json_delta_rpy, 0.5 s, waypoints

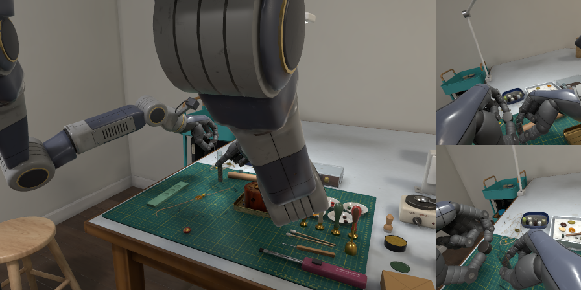R 641 96 73, -11 74 -67, 99 14 -1, 3, tips 15 35 124, 16 61 126, 7 45 63, -10 44 56, -22 42 51. L 633 113 124, 36 -42 -83, -93 -13 -34, 7, tips 18 -31 106, 18 -61 108, 7 -44 66, -10 -42 59, -21 -41 54. Camera -166 -333 401, 84 46 -29, 48 -88 0

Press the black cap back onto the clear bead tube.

{"right": {"grip": 0.00, "thumb": {"thumb_x": 1.4, "thumb_y": 10.8, "thumb_z": -3.1}, "index": {"index_x": 1.4, "index_y": -11.0, "index_z": -3.3}, "middle": {"middle_x": 0.0, "middle_y": 0.1, "middle_z": 0.4}, "ring": {"ring_x": 0.2, "ring_y": -0.5, "ring_z": 0.2}, "little": {"little_x": 0.6, "little_y": -0.8, "little_z": -0.2}}, "left": {"grip": 0.04, "thumb": {"thumb_x": -0.2, "thumb_y": -1.3, "thumb_z": -1.0}, "index": {"index_x": 0.6, "index_y": 3.9, "index_z": -1.6}, "middle": {"middle_x": 0.0, "middle_y": 0.0, "middle_z": -0.5}, "ring": {"ring_x": -0.1, "ring_y": 0.0, "ring_z": -0.8}, "little": {"little_x": 0.3, "little_y": -0.3, "little_z": -0.8}}}
